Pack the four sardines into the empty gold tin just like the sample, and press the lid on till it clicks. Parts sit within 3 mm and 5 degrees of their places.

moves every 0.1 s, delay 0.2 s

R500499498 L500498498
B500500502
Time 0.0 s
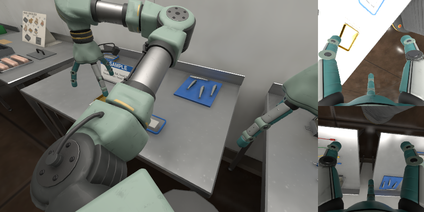C540 R561558296500600500441500580142t500418647i571541647m429541647e599509238 L442572369500600500559500420142t500582647i571459647m429459647e509524354 E554541

B500501506
B501501512
L499499499 B502502518
B502503525
B503504531
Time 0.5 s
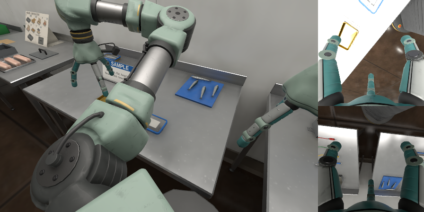C540 R561558296500600500441500580142t500418647i571541647m429541647e599509238 L442572369500600500559500419142t500582647i571459647m429459647e509524354 E554541

B503504537
B504505543
B504505548
B504506554
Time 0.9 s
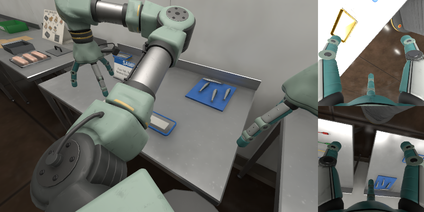C540 R561558296500600500441500580142t500418647i571541647m429541647e599509238 L442572369500600500559500419142t500582647i571459647m429459647e509524354 E554541

B504507559
B505508564
B506508568
B506508573
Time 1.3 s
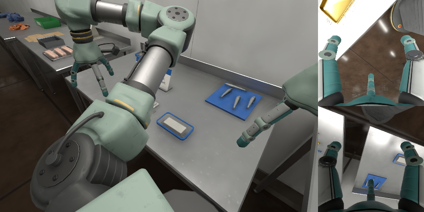C540 R561558296500600500441500580142t500418647i571541647m429541647e599509238 L442572369500600500559500420142t500582647i571459647m429459647e508524354 E554541

B506509577
B506509580
B506510583
B506510586
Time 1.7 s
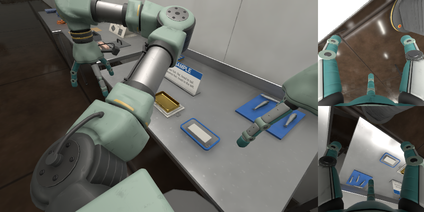C540 R561558296500600500441500580142t500418647i571541647m429541647e598509241 L442572369500600500559500419142t500582647i571459647m429459647e505524355 E554541

B507510588
B507510590
B507511592
B507511593
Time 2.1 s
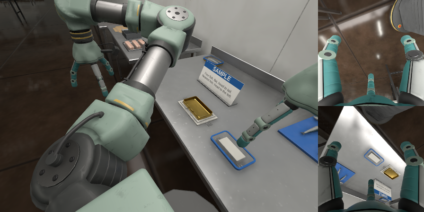C540 R561558296500600500441500580142t500418647i571541647m429541647e599509238 L442572369500600500559500420142t500582647i571459647m429459647e509524354 E554541

B507511593
B507511593
B507511593
B507510592
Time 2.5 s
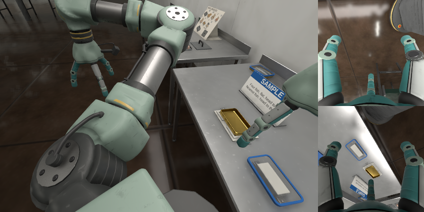C540 R561558296500600500441500580142t500418647i571541647m429541647e599509238 L442572369500600500559500420142t500582647i571459647m429459647e508524354 E554541

B507510591
B507510589
B506511587
B506510584
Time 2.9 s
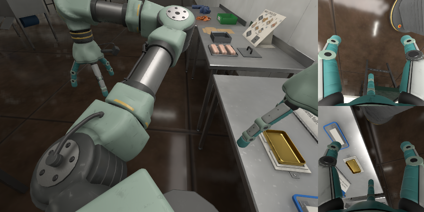C540 R561558296500600500441500580142t500418647i571541647m429541647e599509237 L442572368500600500559500419142t500582647i571459647m429459647e509524354 E554541

B506510582
B506509579
B506509575
B506508570
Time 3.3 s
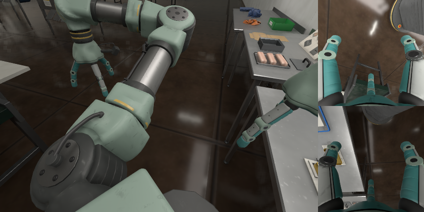C540 R561558296500600500441500580142t500418647i571541647m429541647e599509237 L442572368500600500559500420142t500582647i571459647m429459647e509524354 E554541

B505507566
B505507562
B504506557
B504506551
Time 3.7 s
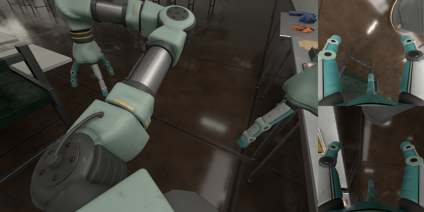C540 R561558296500600500441500580142t500418647i571541647m429541647e599509237 L442572368500600500559500419142t500582647i571459647m429459647e509524354 E554541

B503505545
B504505540
B503504534
B502503528
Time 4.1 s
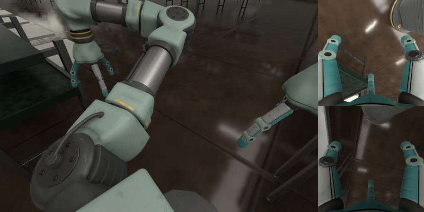C540 R561558296500600500441500580142t500418647i571541647m429541647e599509238 L442572368500600500559500420142t500582647i571459647m429459647e509524354 E554541

B502502522
B502502516
B501501509
hold
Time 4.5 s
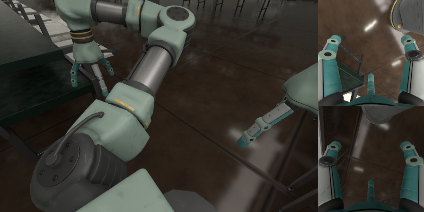C540 R561558296500600500441500580142t500418647i571541647m429541647e599509237 L442572368500600500559500419142t500582647i571459647m429459647e509524354 E554541

hold
hold
E497500
E483500
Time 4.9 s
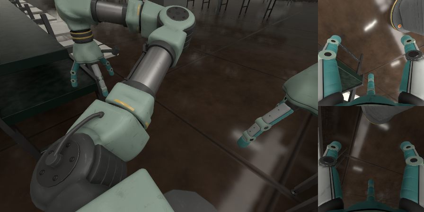C540 R561558296500600500441500580142t500418647i571541647m429541647e599509238 L442572368500600500559500419142t500582647i571459647m429459647e509524354 E554541

E460501
E431502
E402503
E375504
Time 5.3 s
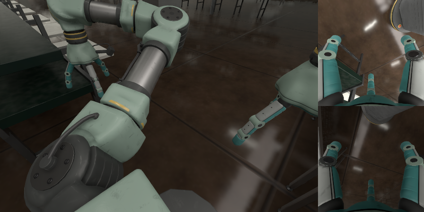C540 R558558299500600500437500577142t500418647i571541647m429541647e599509243 L435572365500600500563500423142t500582647i571459647m429459647e502524354 E551541

E352504
E334504
E323505
E318505
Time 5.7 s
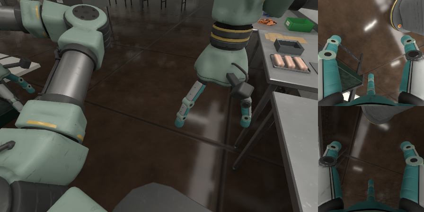C541 R522558317500600500409500542142t500418647i571541647m429541647e583509284 L383572323500600500591500458142t500582647i571459647m429459647e448524343 E525542

E320505
E328504
E342504
E362504
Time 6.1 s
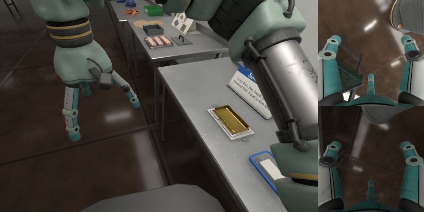C542 R458558309500600500404500471142t500418647i571541647m429541647e526508326 L351572221500600500596500529142t500582647i571459647m429459647e387524279 E483543

E387503
E416502
E447501
hold
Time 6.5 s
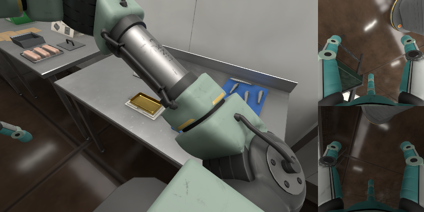C543 R421557271500600500438500421142t500418647i571541647m429541647e467508323 L383571137500600500562500579142t500582647i571459647m429459647e379523205 E449544

hold
hold
hold
hold
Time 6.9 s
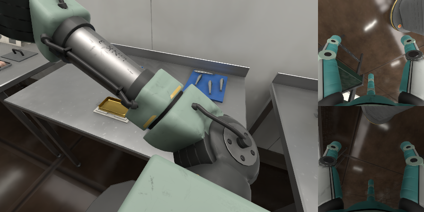C543 R415557256500600500454500411142t500418647i571541647m429541647e451508316 L402571117500600500546500589142t500582647i571459647m429459647e386523184 E438544

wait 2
B505496500
B515487500
B528476500
B538468500
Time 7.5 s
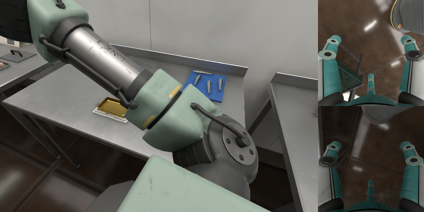C543 R415557256500600501454500411142t500418647i571541647m429541647e450508316 L402572117500600501546499589142t500582647i571459647m429459647e386523184 E438544

B544463500
B545462500
B540465500
B532472500
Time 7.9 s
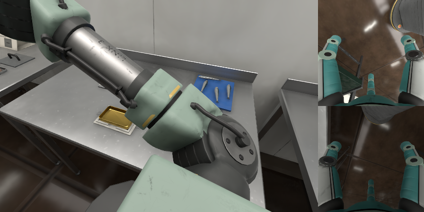C543 R414558257500600500454500411142t500418647i571541647m429541647e452508314 L402571118500600500546500589142t500582647i571459647m429459647e387523182 E438544

B520483500
hold
hold
hold
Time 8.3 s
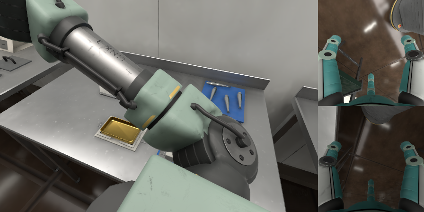C543 R416557255500600500454500411142t500418647i571541647m429541647e452507313 L403571116500600500546500589142t500582647i571459647m429459647e387523180 E438544

hold
hold
hold
hold
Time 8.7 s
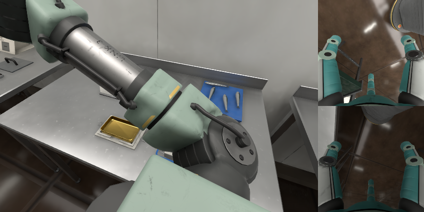C543 R415557256500600501454501411142t500418647i571541647m429541647e450508317 L402572117500600501546499589142t500582647i571459647m429459647e386523184 E438544

hold
hold
hold
hold
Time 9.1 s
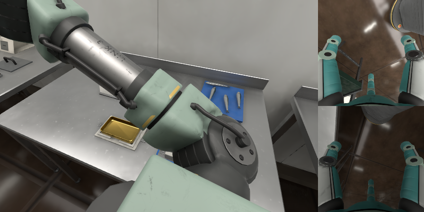C543 R415557256500600500454500411142t500418647i571541647m429541647e451508315 L402571117500600500546500589142t500582647i571459647m429459647e386523183 E438544

hold
R502499504t500502500i498499500m502499500
R504500507t500511500i491495500m509495500
R507502516t500512500i490494500m510494500
